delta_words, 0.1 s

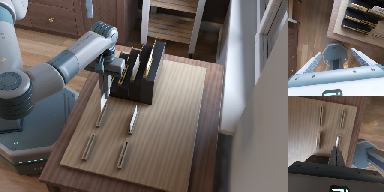R -97 894 764, -2 100 -7, -97 0 23, 1. L -192 772 1144, 0 100 0, 19 0 -98, 128. Camera 1047, 4 76 65, 100 -5 0

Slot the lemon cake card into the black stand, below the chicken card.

R right 25 up 17 away 65 tipnear 2 close 1 L right 0 tipaway 0
